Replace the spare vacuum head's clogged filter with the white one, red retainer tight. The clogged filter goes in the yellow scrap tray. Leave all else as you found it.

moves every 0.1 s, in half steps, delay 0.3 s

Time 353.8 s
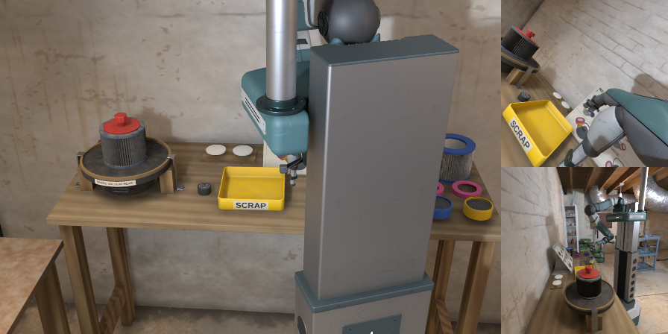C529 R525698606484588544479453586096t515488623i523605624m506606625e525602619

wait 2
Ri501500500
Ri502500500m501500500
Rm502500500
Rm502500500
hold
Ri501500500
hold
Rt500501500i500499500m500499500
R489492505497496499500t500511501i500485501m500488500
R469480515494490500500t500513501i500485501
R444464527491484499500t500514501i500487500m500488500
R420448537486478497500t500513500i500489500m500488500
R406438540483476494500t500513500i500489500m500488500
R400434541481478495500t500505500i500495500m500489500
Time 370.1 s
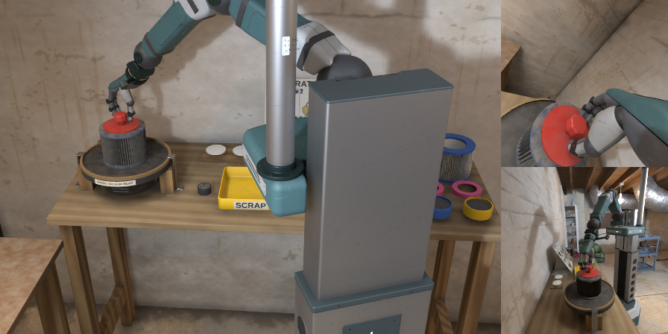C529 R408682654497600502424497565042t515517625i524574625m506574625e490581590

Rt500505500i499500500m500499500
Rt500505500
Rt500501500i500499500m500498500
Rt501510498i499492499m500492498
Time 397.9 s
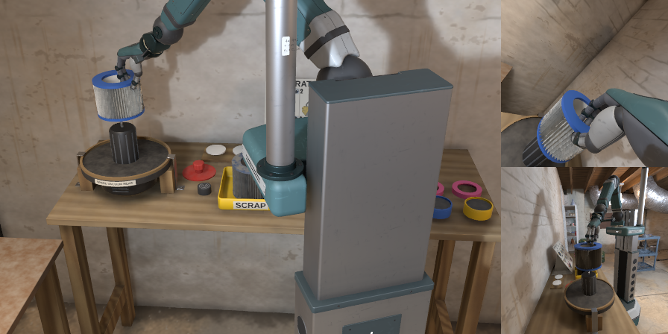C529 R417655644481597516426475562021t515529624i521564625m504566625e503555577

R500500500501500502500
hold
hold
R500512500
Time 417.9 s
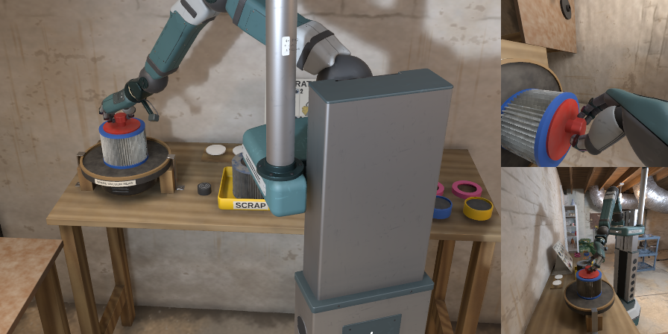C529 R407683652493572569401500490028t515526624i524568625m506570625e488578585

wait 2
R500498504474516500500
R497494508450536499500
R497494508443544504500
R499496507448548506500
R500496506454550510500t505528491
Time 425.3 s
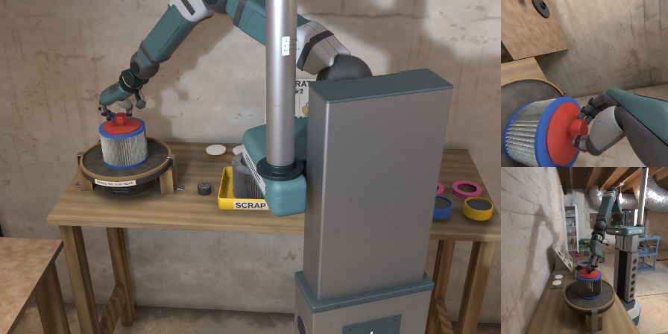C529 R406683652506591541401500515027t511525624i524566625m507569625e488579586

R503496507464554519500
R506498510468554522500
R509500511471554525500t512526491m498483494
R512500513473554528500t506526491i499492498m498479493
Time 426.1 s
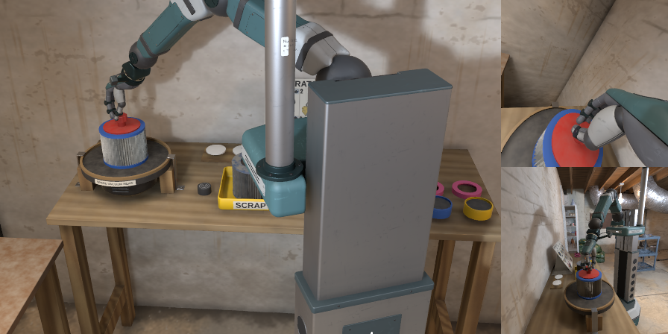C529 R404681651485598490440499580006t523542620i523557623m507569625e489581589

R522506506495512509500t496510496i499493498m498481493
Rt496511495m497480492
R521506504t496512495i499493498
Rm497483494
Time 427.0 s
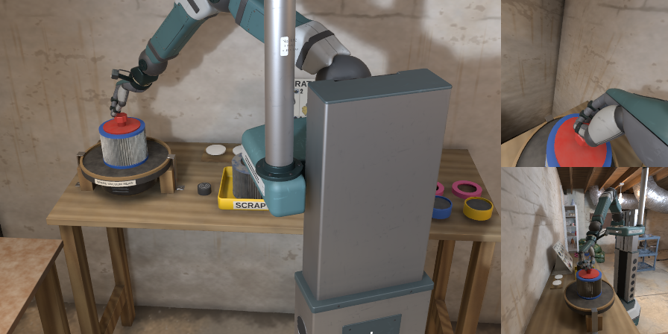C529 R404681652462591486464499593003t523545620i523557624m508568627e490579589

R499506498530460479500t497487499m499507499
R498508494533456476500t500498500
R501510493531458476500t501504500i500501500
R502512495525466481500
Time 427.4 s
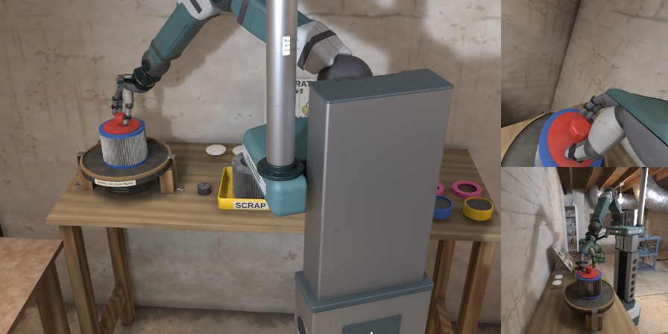C529 R407683653473596491450493586067t514504624i524585626m507586625e491579590

R495514493519476488500
R459510480509482494500
R423508475504486498500
R407508505500492500500
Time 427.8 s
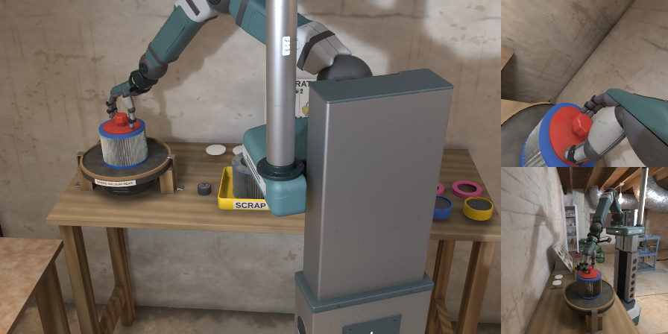C529 R408685652488599506426487566066t515506624i524588625m506587625e490580589

R417510546t503502501
R460510581501506502500t504504501
R505508597502512504500t503507501
R551510583502516504500t500509501
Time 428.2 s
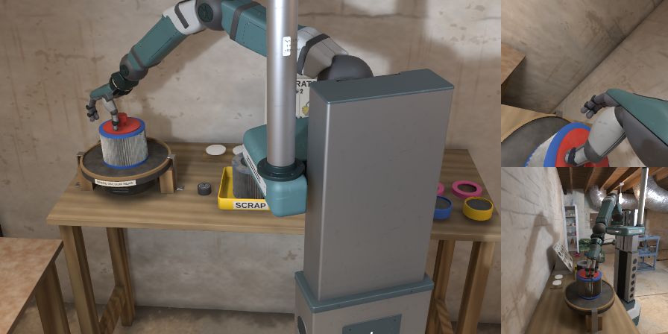C529 R393686651490599508421487559070t513503624i524587625m506587625e484589588

R583510555502514504500t497508500
R595510505501510502500t494505500
R586510457t491499500
R548508420503494501500t493495500
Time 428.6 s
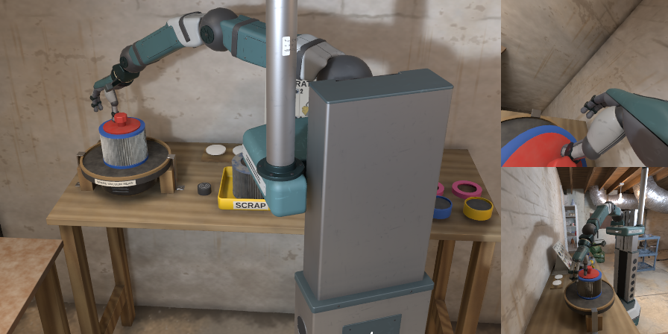C529 R396686668490599508426487566064t523509625i524587625m506587625e485603594

R507506406502490499500t495491500
R495498435499492498500t498489500
R497488476503494497500t502495500i500496500m500496500
R495484493521474489500t504504500i500498500m500498500
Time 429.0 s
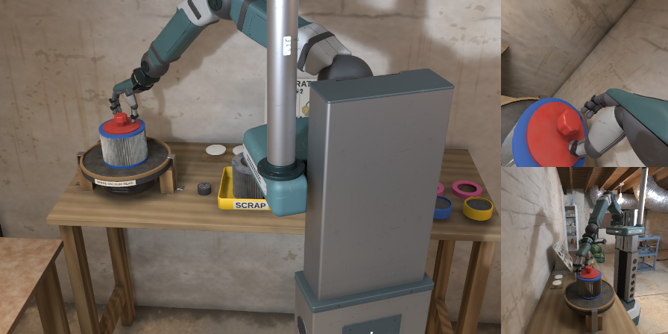C529 R409686658489599510426485565057t512516624i524587625m506587625e490584592

R493486492544452480500t503515499i500496500m500496500
R491494489556440473500t502504500i500496500m500496500
R494498490562438471500t501504500i500495500m500495500
R499500492560444472500i500495500m500495500
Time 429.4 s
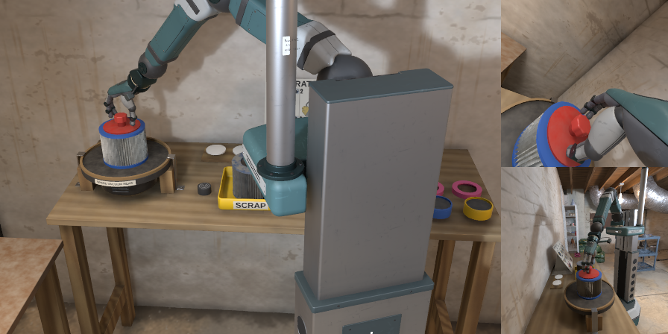C529 R408683652493598519416484552058t514512624i524585626m506585625e490579588

R501502493552452475500t500503500i500490500m500490500
R503504497539466480500t500503500i500495500m500495500
R504504498525478488500t500503500i500495500m500495500
R502502499513490495500t500503500i500494500m500495500
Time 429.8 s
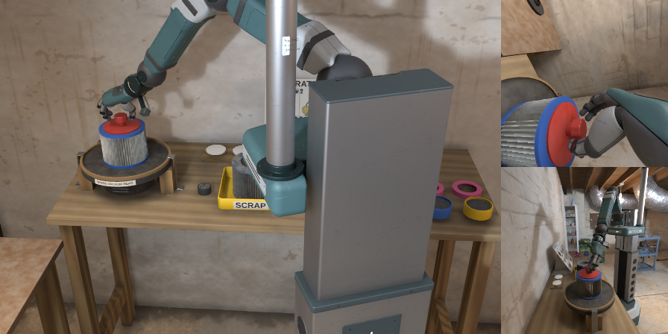C529 R407682652496582557401491505046t515518624i524579626m506579625e488578586

Rt500503500
Rt500498500i500494500m500495500
Rt500503499i500497499m500498499
R503500501t501511498i499494498m500495498
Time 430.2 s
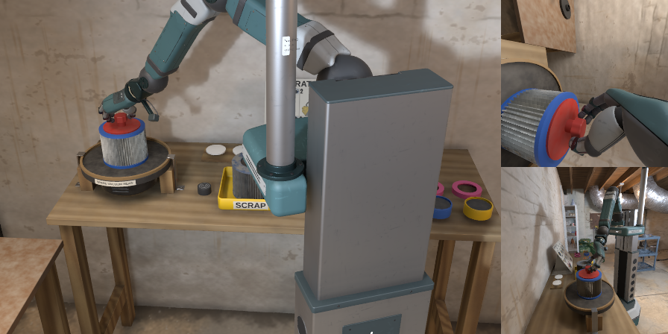C529 R407683652493572569401500490035t515521624i524571626m506571625e488578585

Rt502522495i499489497m500491496
Rt502525492i498486496m500487495
Rt502524493
Rt502525492i498484496m499485495
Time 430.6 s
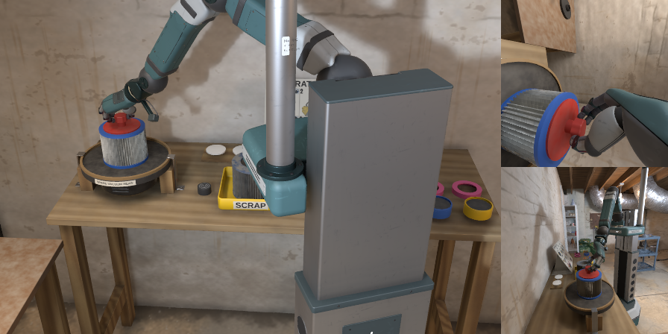C529 R407683652493572569400500490030t515524624i524569625m506570625e488578585

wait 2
Rm500486495
R503500501496502500500
R500498504474516500500
R498496505452534500500
R499496507445544503500
R499496507448548504500
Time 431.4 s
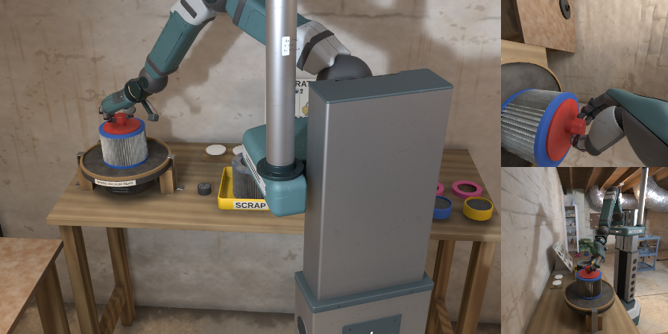C529 R407683652493573568400500491028t515525624i524568625m506569625e488578585

R500496504452550509500
R500496506458552513500t507526492i498488496
R502498506461552516500
R505498507464554519500t510526491
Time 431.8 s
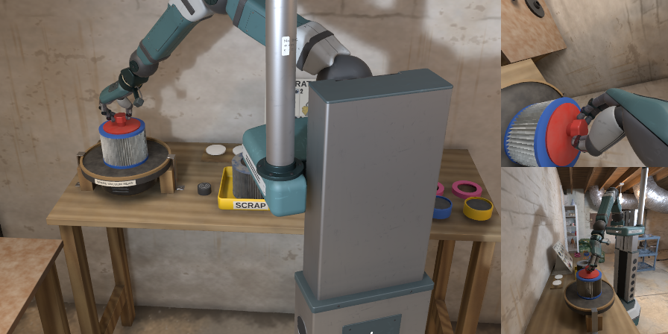C529 R406683652507593537402499520027t512525624i524566625m507569624e488580586

R506498509468554522500
R507498508469556525500t512526491i498491497m499484495
R510500509471556529500
R513502510473554530500
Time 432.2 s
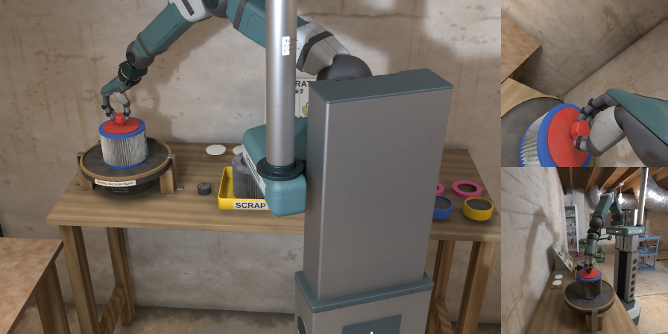C529 R406682652504600507416500555026t509526623i524564625m507570625e488582588

R517502510478552535500t503521493i499491498m498479493
R519502510480548536500t499517494m497478492
R521504509486532523500t496514495i499492497m498482494
Rt495510497i499493498m498482494
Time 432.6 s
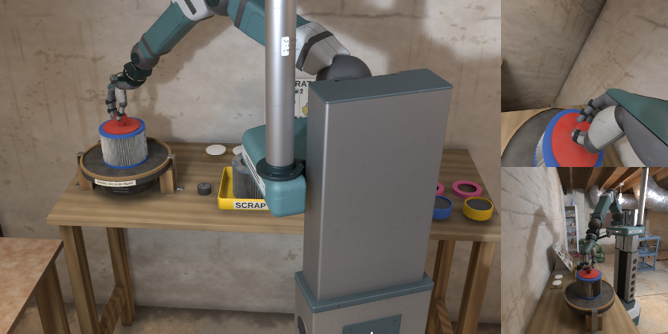C529 R405682651482598489444499583016t521534622i523560624m508570625e489581589

hold
Rt496511496i499492498m498481493
Rm498483493
R520506503499500498500t495503499i499499499m498487495
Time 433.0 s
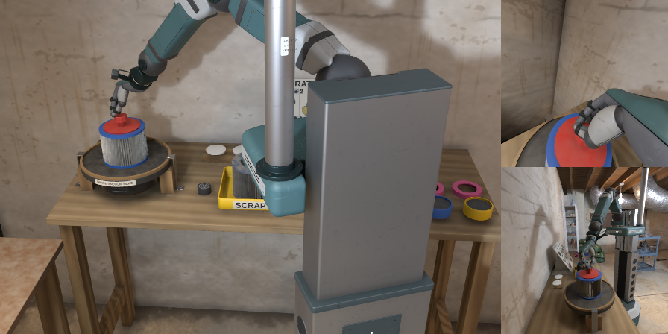C529 R404681652462591486464499593002t523544619i523555623m508568626e490579589

R518506501501498497500t493486503i500511501m499500498
R518506501508490493500t492473505i501517502m499508499
R516506502516480487500t491471504i502520501m499509498
R508506499530462479500t490472502i500515500m499508499
R498504496547444472500t493484500i500507500m499504500
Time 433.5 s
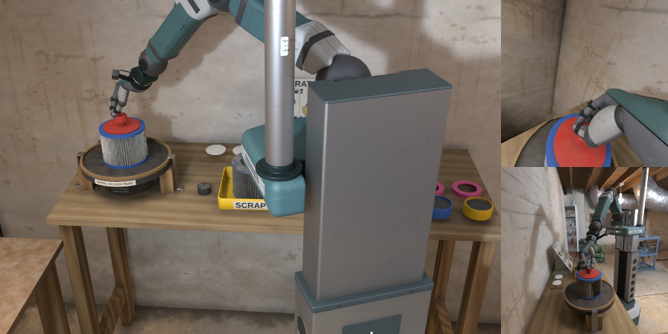C529 R405681652463592487462498593009t523541621i523560624m508570626e490579589

R494500491557432466500t499497500m499501500
R495500489563430464500t501504500
R497502488565428463500m500499500
R498504490567430462500t501506500i500497500m500496500
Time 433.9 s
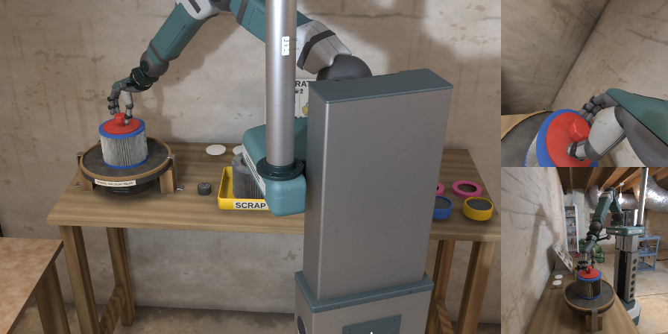C529 R407682653481598503433485573052t513511624i524578625m506578625e490579589

R501506491566436465500t501507500i499496500m500497500
R504506494559444470500t501504500i500496500m500496500
R505504496544460476500t500504500i500496500m500496500
R503504497530474484500t500503500i500498500m500498500
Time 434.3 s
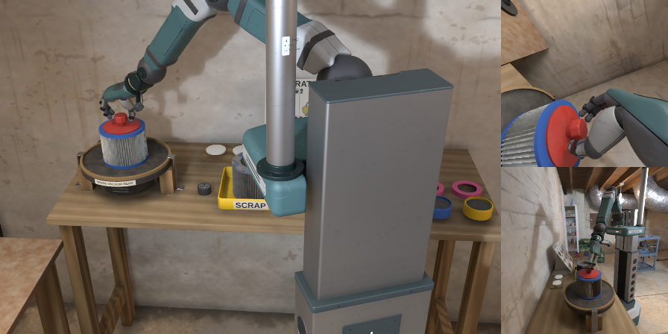C529 R407682652496589545403485520044t515517624i524576625m506576625e489578586

R499502498516486491500t501513498i499494499m500495499
Rt500503500i500495500m500496500
Rt500497500
R501500502500500500500t500507498i500497499m500497499
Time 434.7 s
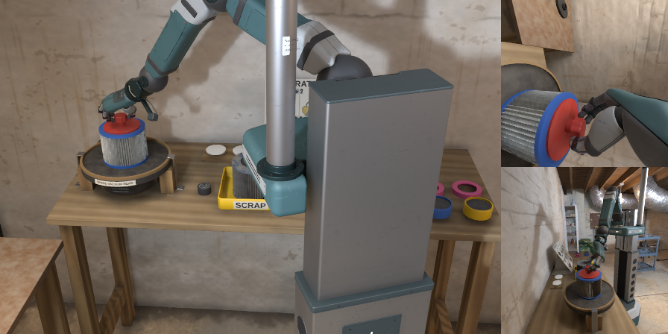C529 R407683652493573568400499491035t515522624i524572625m506572625e488578585

R503500501t501520495i499493498m500493497
R503500501496502500500t502528491i498489497m500489496
R499498503476516499500t502526492i498488497
R495496504457530500500t502526492i498486497m500487496
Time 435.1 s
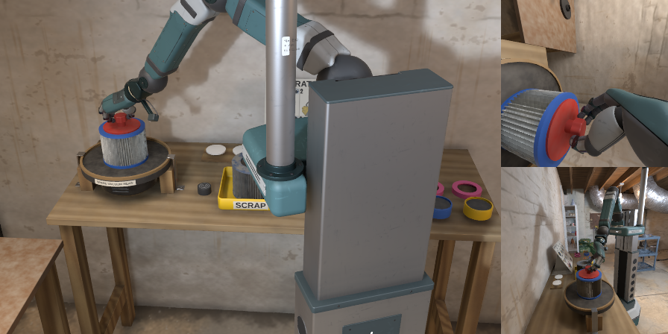C529 R407683652493572569400500490030t516524624i524569625m506570625e488578585

R496496506449538501500
R498496505452542504500t505527491i499488497
R498496505455544507500t507528491
R500496506459546510500t510528491i499491497
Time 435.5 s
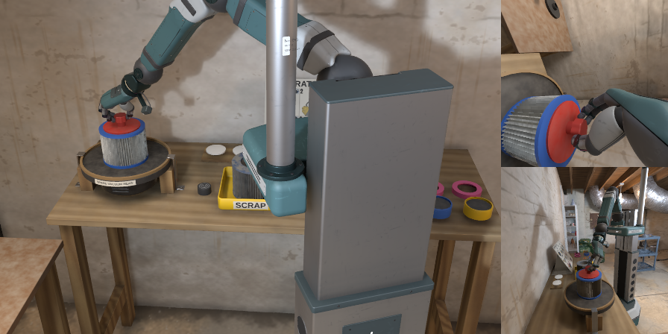C529 R407683652502585552400499505028t513526624i523567625m507569624e488578585

R500496506464548512500
R501496508467548515500t512528490
R505498511469550519500i498493498m498485495
R505500513471550520500
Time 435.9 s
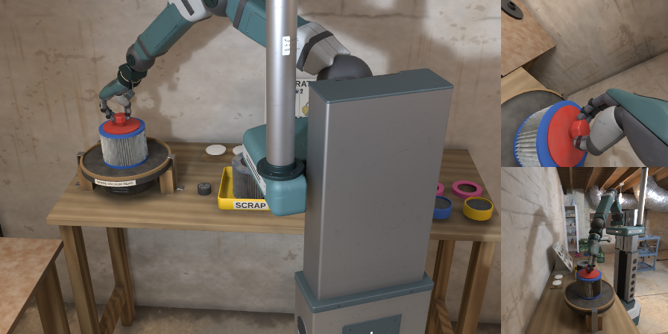C529 R406682651508597521407500537026t510526624i524564625m507570625e488581587

R508500514472550522500t503524491i499493498m498481493
R512500514477546522500t498516494i499494498m499480493
R519502514486530514500t495511496i499494498m499484495
Rt495507498m499485495
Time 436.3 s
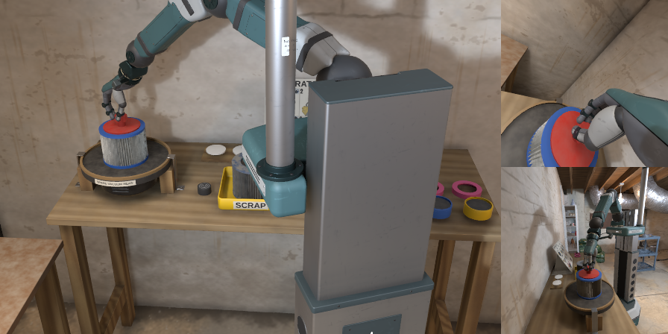C529 R405682650497600497426500567009t522540620i523559623m506570624e488582588

R518506508498504501500t495508497i499493498m498484494
hold
Rt495509497i499492498m498483494
Rt496508497m498484495
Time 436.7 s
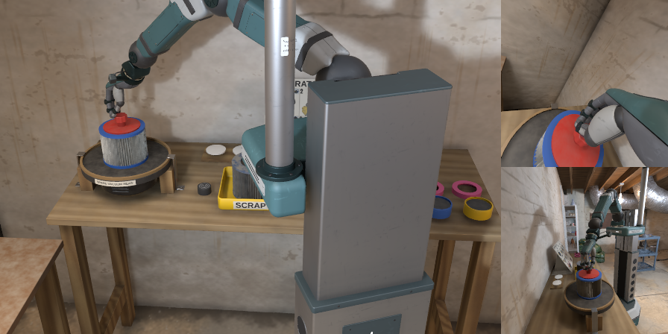C529 R404681651487599490438500579000t523548618i522558623m508568625e489581589

R518506508499500498500t494497501i501501500m499492497
R520508507501500497500t493476505i502517502m499508499
R520510507504496498500t493469506i501524502m500516499
R519510503506494498500t490463507i500522502m499515500
R515516500512488497500t487458503i500515500m499514500
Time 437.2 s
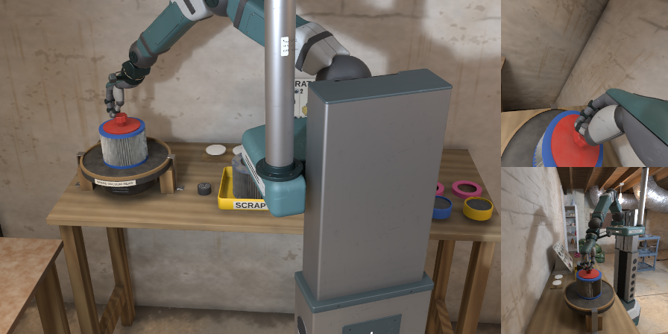C529 R404681651487599490439499579001t524548619i523559624m507568626e489581589

R505512502519482499500t492474499m499507500
R503508497521480498500t498492499
R504510494519482499500t501503500
R505512496514486498500
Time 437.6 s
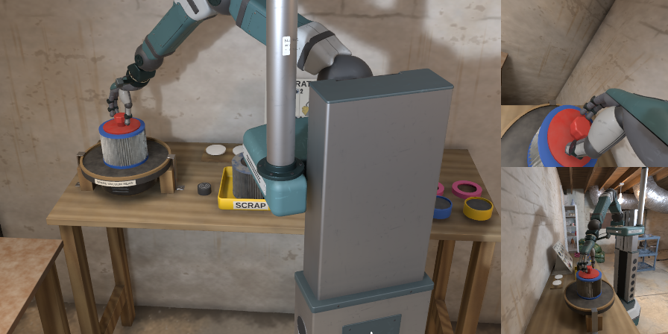C529 R407683653488599496434495575064t515506625i524585626m506586625e490581589

R497512497510490498500t501503500
R461510483506488500500
R423508475502488499500
R409510504500492500500
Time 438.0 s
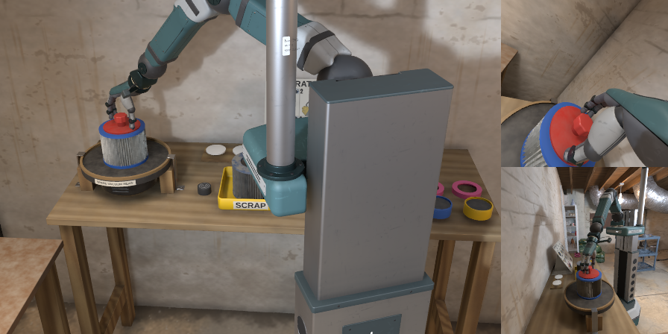C529 R408685652489599507425487565067t515505624i524587626m506588625e489580589

R419510546t503503501
R460510581501506502500
R503510598501512502500t503508501
R552510585502514504500t500509501
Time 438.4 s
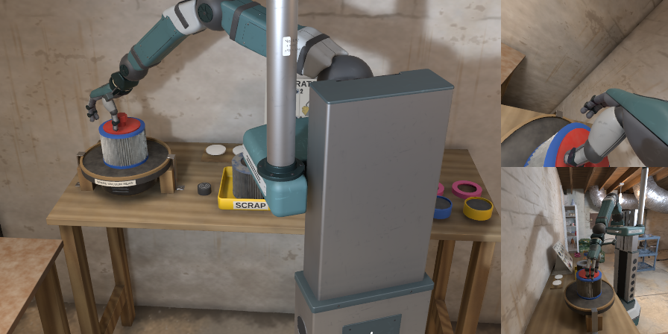C529 R393686651490599508421487560071t513502624i524587626m506588625e484589588

R585510554503514503500t497508500
R597510506t493505500
R586510457t490500500
R548508420500496500500t491495500
